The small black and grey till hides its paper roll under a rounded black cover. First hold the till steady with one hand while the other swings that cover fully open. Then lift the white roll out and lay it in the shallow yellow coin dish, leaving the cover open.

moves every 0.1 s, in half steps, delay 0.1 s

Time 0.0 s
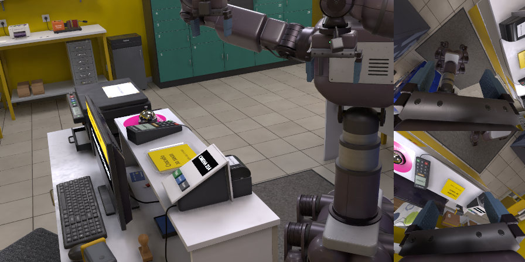C522 R508557578499600500591501458094e497546658 L576576494500600500409500542094e659548478

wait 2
L498502504502498501500
L494504508506496502500
L489508515507492503500e497500501
L487510521511488505500e497498501
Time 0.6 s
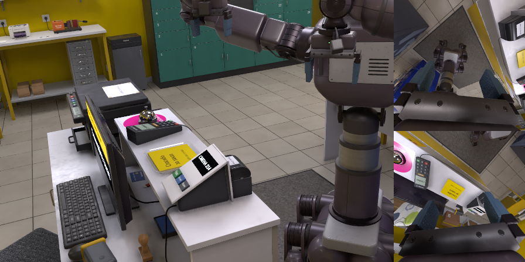C522 R508557578499600500591501458094e497546658 L576576495499600502409498540094e659548478

L485510526515484506500e497498501
L481514531519480506500e496504500
L477514536521476507500e493502501
L473514543526472506500e491506501
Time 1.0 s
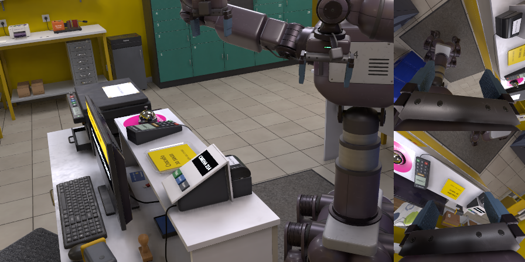C522 R508557578499600500591501458094e497546658 L572579501495599513404491528094e658548478

L471512549530468506500e491508501
L470512552533464503500e491508501
L468512556539460501500e491508501
L465508557542456498500e491508501
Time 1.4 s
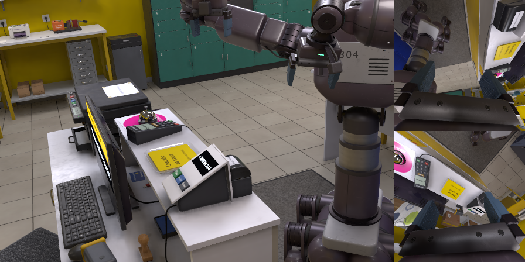C522 R508557578499600500591501458094e497546658 L566582512486594532401485501094e657549479

L463504558545452495500e493506501
L462502560549450492500e488508502
L461498557553446487500e488510502
L456496553557444483500e488510502
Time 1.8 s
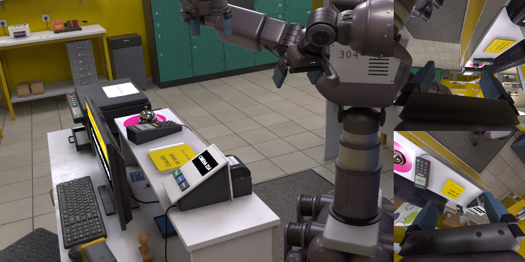C522 R508557578499600500591501458094e497546658 L558583524474580554407495463094e654551479

L454492548561442478500e488510502
L453490541563438474500e488510502
L451490534565438469500e488510502
L450492527568438466500e488512502
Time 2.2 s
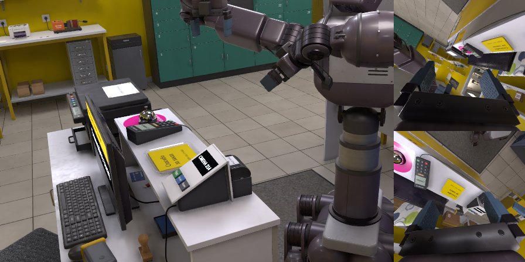C522 R508557578499600500591501458094e497546657 L548581533458558570434533433094e652553480

L447496517570438462500e488512502
L448498506571436458500e488508504
L448502496574438457500e488510504
L449508487575438455500e488512504
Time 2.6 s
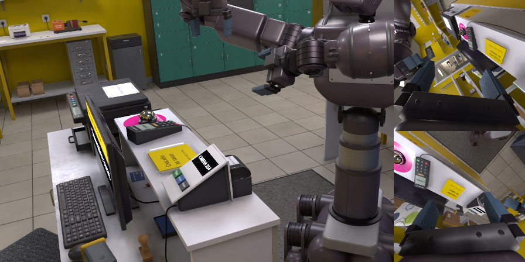C522 R508557578499600500591501458094e497546657 L537580536439536571481580443094e649554480

L451516477575438455500
L456524471574438457500
L461534464574440457500
L467540460571440458500
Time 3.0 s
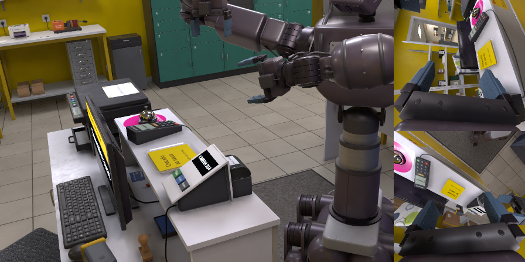C522 R508557578499600500591501458094e497546658 L527584532419524554525597495094e646557481

L473546456569440459500
L479552457565440462500
L486558455564442466500e488510504
L492560456561444469500
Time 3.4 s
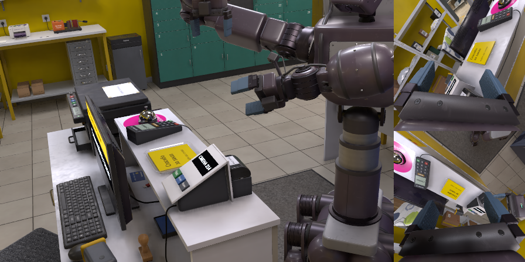C522 R508557578499600500591501458094e497546658 L522594523408527529539574555094e644559482

L499560454555444471500
L506562459550446473500e490504504
L513560464545448475500e489498506
L516556468540452477500e491500505
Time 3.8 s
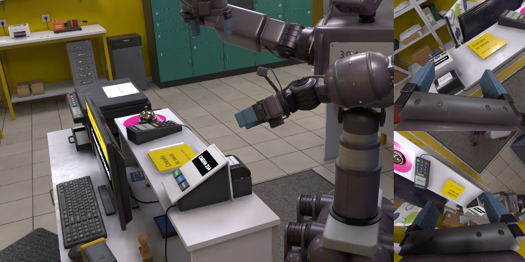C522 R508557578499600500591501458094e497546657 L522607514408540505521538590094e642561482

L517554468536454480500e492504503
L520550472530458484500e495504502
L521544476525462487500e495504502
L519536480522468488500e495504502
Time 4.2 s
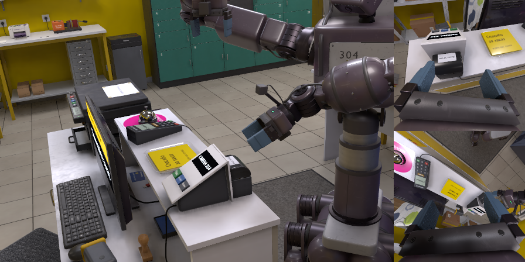C522 R508557578499600500591501458094e497546657 L526618507416552488494513599094e640562483

L519532486518472488500e495502502
L516526487515476491500e494498504
L513520490509482493500
L509512493506488496500
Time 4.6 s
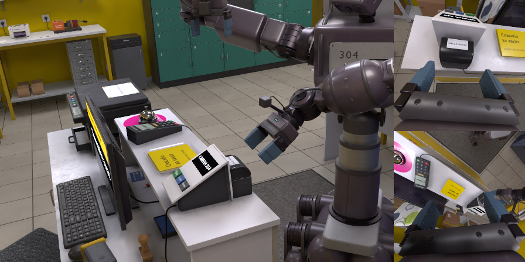C522 R508557578499600500591500458094e497546657 L530624504423560479475502597094e639562483

hold
L501502498
L500500500500500500500
hold
hold
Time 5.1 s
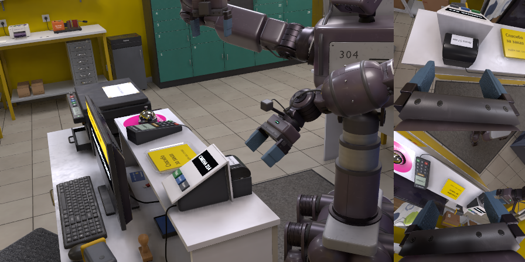C522 R508557578499600500591501458094e497546658 L531625504425562477471500596094e639563483

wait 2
R498500499500502500500
R496502498498504499500
R496504498498506499500
R494504500499508497500
R492504499499510497500
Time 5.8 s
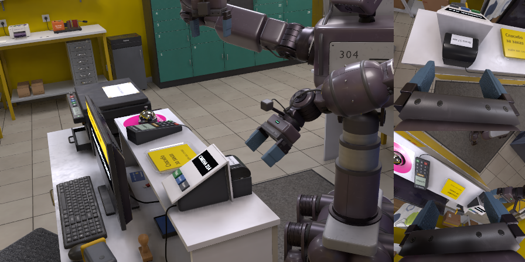C522 R508557578500600499590500456094e497546658 L531625504425562477471500596094e639563483

R490504498497510497500
R490506498497512497500e497510501
R488508497497514497500e496514500
R487508495495516496500
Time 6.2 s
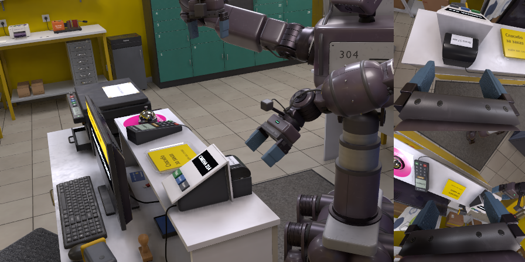C522 R506558578502600498586497449094e497547658 L531625504425562477471500596094e639563483

R485508494496518494500
R484510496496520494500
R483512493496520494500e495516502
R482514492496520494500e494518500
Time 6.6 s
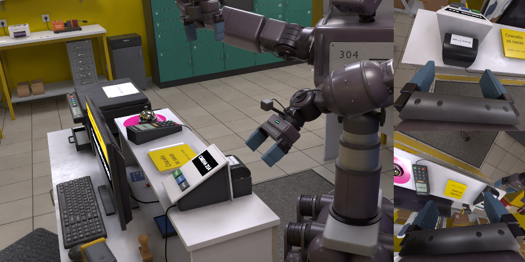C522 R503560577505600494578492438094e496549659 L531625504425562477471500596094e639563483

R480514492495522491500e496518500
R480516492495524491500e496518500
R480516490495526491500e494518498
R479518487496526490500e494518498
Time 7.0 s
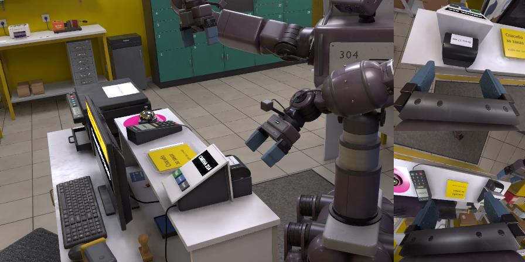C522 R499563575509599490567486427094e495553659 L531626504425562477471500596094e639563483

R478522486496528488500e494518498
R476522484496528488500e492522494
R477522482496528488500e492524494
R480524481498528488500e490524492
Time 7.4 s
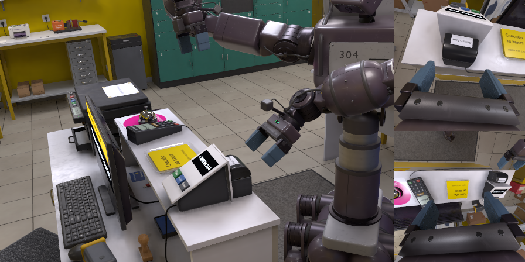C522 R494567572515598485549479416094e494557659 L531625503425562477471500596094e639563483

R479528478499528487500e490526492
R478528474497528486500e491522490
R478530474499530487500e489526485
R482528471499530487500e488528482
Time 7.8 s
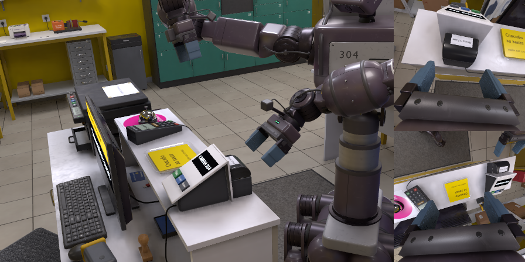C522 R490573568521596480529474408094e492562657 L531626504425562477471500596094e639563483

R483530467500528485500e488528482
R484532465501528483500e488526478
R485534463502528484500e488520476
R488534460504528484500e488522476
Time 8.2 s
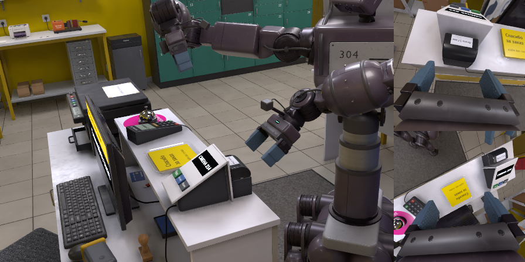C522 R486579562526593475506473404094e489567653 L531625504425562477471500596094e639563483

R490532457504528486500e487522469
R492532456504528486500e487522469
R493534454506526485500
R497532451506526485500
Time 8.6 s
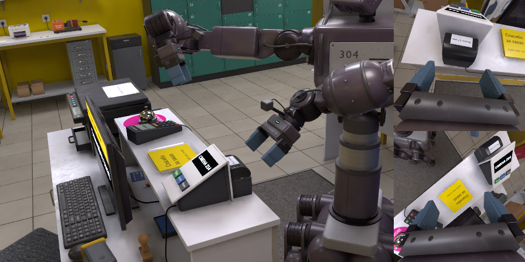C522 R483586553531591472483476405094e487572646 L531626504425562477471500596094e639563483

R499532450507526488500e490510466
R502530449507524488500e491502464
R504528450509524489500e491504459
R504526450508524490500e492504458
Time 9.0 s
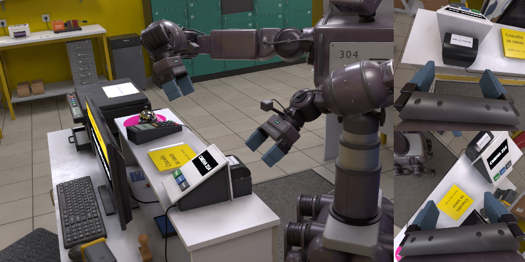C522 R482593543534589470463484409094e484574638 L531626504425562477471500596094e639563483

R504526450510524491500e492498456
R506524448509522493500e494494456
R510524450509522493500e495494459 L500502500
R509518452509522495500e496490462
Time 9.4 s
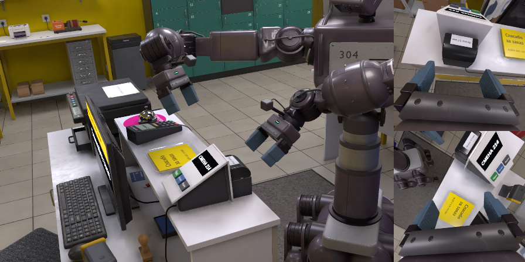C522 R483598532535589471447493415094e483574629 L531626504425562477471500596094e639563483

R508520454510520496500e497488460
R506516455510520498500e498484458
R507512457510520498500e500480459
R508512460509520499500e501480461
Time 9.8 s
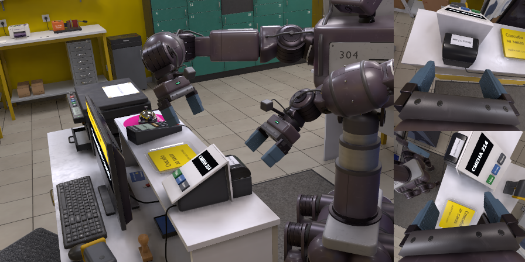C522 R485602522534590471434501424094e482572620 L531626503425562477471500596094e639563483

R505510461510520502500e502480460
R504510465510520502500e502482464
R502506464507520503500e503478467
R502504468507518503500e505474467
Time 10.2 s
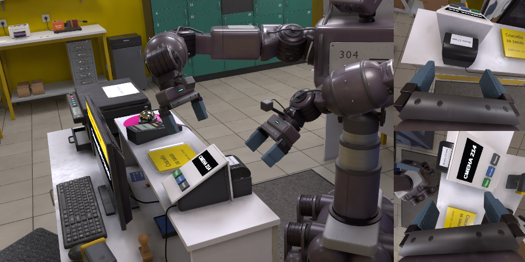C522 R486605514530592473424506435094e482568612 L531626504425562477471500596094e639563483

R501502472507518505500e505476472
R498500473507518505500e506474474 L500500500
R497502475507516505500e506476474
R497496477505516504500e507476479
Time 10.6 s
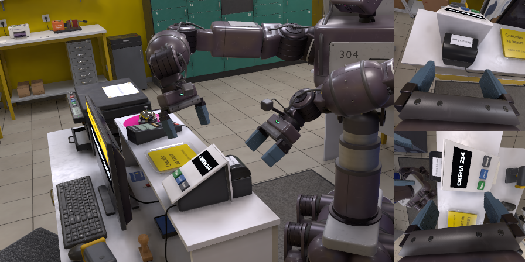C522 R486605508524594474416507446094e484563605 L531626504425562477471500596094e639563483

R495496481504516506500e507476483
R494494484504516506500e507476483
R494496484504514506500e508474482
R494496484502512505500e507478483
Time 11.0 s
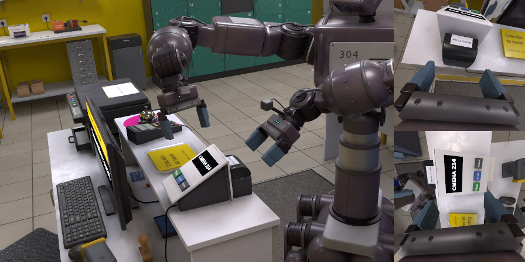C522 R485605504518595475410506457094e485558601 L531625504425562477471500596094e639563483

R493494486502512505500e506482490
R493494491502512505500e505482487
R492492492500510504500e505480487
R493494491500508504500e505484493
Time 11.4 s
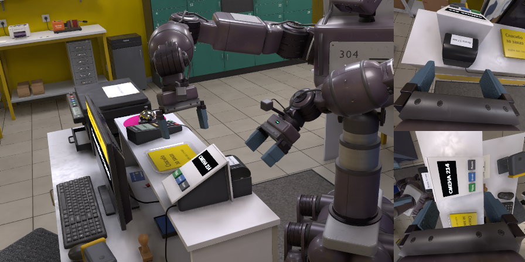C522 R483603501512596475406503465094e486553597 L531625504425562477471500596094e639563483

R494492493501506503500e502486494
R497496497501506503500e505490493
R495496496501506503500e504490495
Re502496496
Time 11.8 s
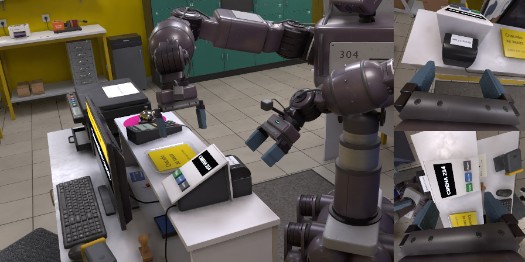C522 R482602500509596475405501470094e487550596 L531625504425562477471500596094e639563483

R498498499499502502500
R498498499
hold
hold
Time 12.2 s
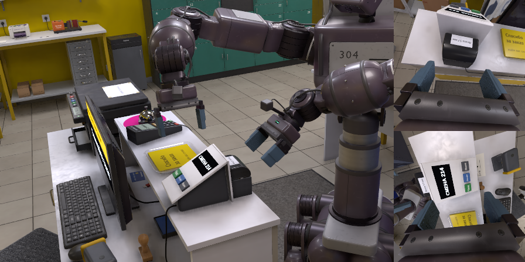C522 R482602499507597475404500472094e488550596 L531625504425562477471500596094e639563483

R503510493500500500460
R505520487500500500460
R508530480500500500460
R510534476
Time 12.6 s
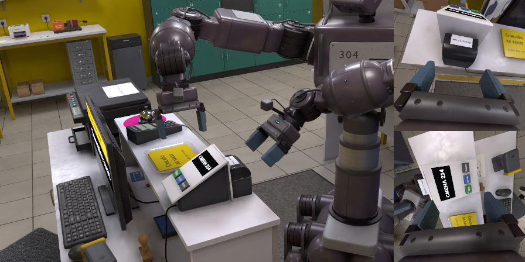C522 R482604498507597475404500472094e488551594 L531625504425562477471500596094e639563483

R513538475503500499460
R512536477501500498460
R508536480500500500460
R506536485500500500460
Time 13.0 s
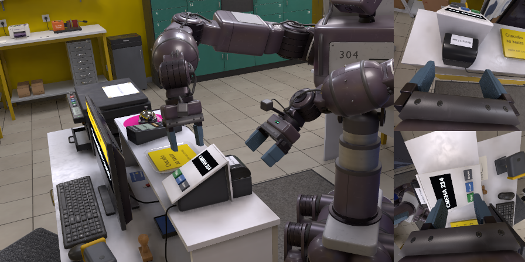C522 R484611493508597476404501472048e489554588 L531625504425562477471500596094e639563483

R506536492500500500466e504506486
R502534496e501508492
R501528498
R500522500
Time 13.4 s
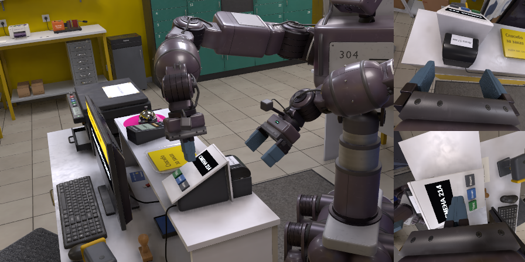C522 R485619490508597476404501472000e489556585 L531625504425562477471500596094e639563483

R500512500
hold
R500500500
hold
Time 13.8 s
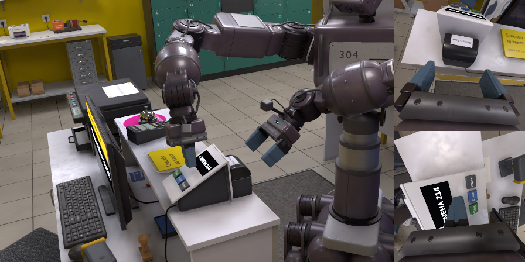C522 R485622490508597476404501472000e489558585 L531625504425562477471500596094e639563483

R500502500
R500512500
R500522500
R500522500
R500516500
